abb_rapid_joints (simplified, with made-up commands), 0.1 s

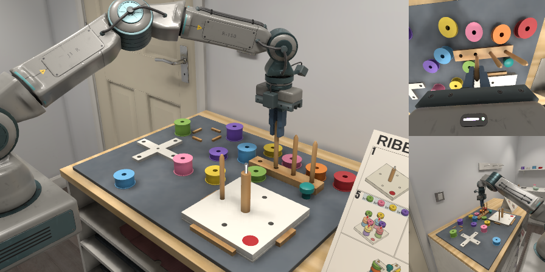R joints 4 62 -48 59 42 75 -45, 665 -281 146, -1 -2 -100, 0 -100 2, 11. Torso joints 574. Base. Camera -144 -839 597, 63 65 -43, 71 -71 -3
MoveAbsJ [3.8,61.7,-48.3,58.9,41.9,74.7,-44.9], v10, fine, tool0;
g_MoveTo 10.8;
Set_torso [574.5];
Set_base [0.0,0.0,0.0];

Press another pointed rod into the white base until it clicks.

MoveAbsJ [3.3,56.7,-49.7,68.7,41.0,71.9,-51.1], v400, fine, tool0;
g_MoveTo 0.0;
